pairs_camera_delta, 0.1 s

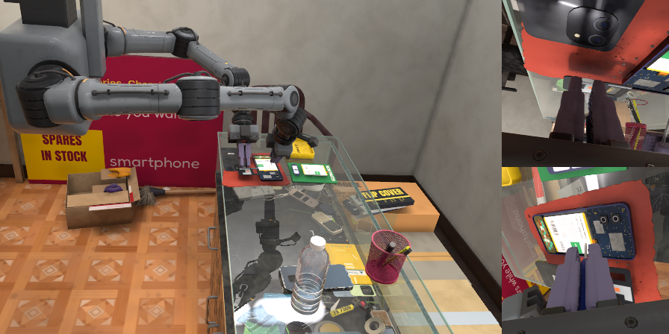R 77 -31 1438, -17 47 86, 2 88 -48, 9. L -20 -12 1460, 6 98 -20, 98 -1 20, 10. Base. Camera 1723, 9 -86 -50

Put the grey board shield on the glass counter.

R: position x=+1 y=+0 z=+0 rotation rx=+0.0 ry=-0.1 rz=+0.0 grip=-9 | L: position x=-30 y=+5 z=-3 rotation rx=-0.1 ry=+0.1 rz=+0.2 grip=-3 | base forward=+0 left=+0 turn_left=+0.0
